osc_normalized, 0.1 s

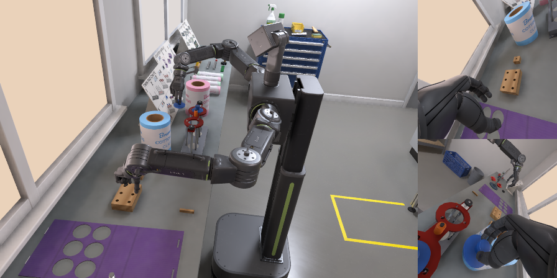R 470 -165 1058, 1 0 -100, 5 100 0, 20, tips 13 24 104, 20 56 105, 6 56 105, -9 36 47, -18 35 43. L 505 477 1040, 0 0 -100, -77 64 0, 39, tips 12 -13 105, 20 -65 105, 6 -65 105, -9 -34 55, -18 -33 49. Base. Camera 201 1206 1735, 7 -84 -55, -99 -11 5

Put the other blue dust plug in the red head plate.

[-0.093, 0.073, 0.001, 0.008, -0.004, 0.079, 0.88, 0.000, 0.000, 0.000, 0.000, 0.000, 0.000, 0.000, 0.000, 0.000, 0.000, 0.000, 0.000, 0.000, 0.000, 0.000, 0.000, 0.000, 0.000, 0.000, 0.000, 0.000, 0.03, 0.000, 0.000, 0.000, 0.000, 0.000, 0.000, 0.000, 0.000, 0.000, 0.000, 0.000, 0.000, 0.000, 0.000, 0.000, 0.000, 0.000, 0.000]
